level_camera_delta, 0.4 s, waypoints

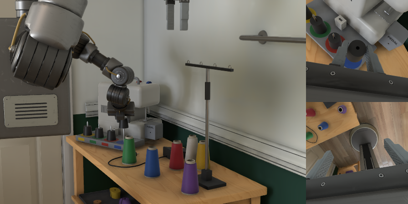R 68 5 1311, 0 100 0, 27 0 -96, 110. L -128 410 1938, 5 65 76, 100 0 -7, 36. Base. Camera 544, 0 17 99, 100 0 0

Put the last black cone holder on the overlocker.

R500500501 L500538500500500500495 B500500500
